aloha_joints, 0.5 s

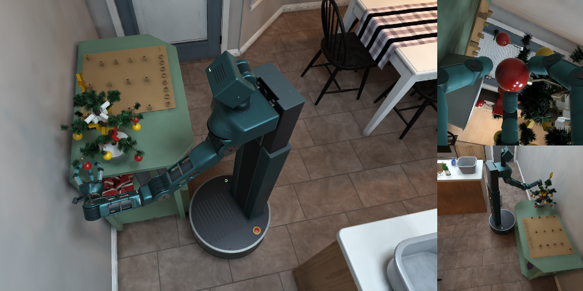R joints 4 50 56 -53 -99 85, 598 -272 918, -14 -99 4, -11 6 99, 44, tips 0 -30 152, 27 15 153, -26 15 153. Torso joints 500. Base. Camera 407 507 2048, -27 -46 -85, -88 48 2
[0.072, 0.868, 0.982, -0.933, -1.720, 1.476, 0.30, 0.000, -0.030, 0.152, 0.027, 0.015, 0.153, -0.026, 0.015, 0.153, 0.500, 0.000, 0.000, 0.000]

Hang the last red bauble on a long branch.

[0.041, 0.875, 0.967, -0.938, -1.738, 1.501, 0.31, 0.000, -0.031, 0.152, 0.027, 0.015, 0.153, -0.026, 0.015, 0.153, 0.500, 0.000, 0.000, 0.000]
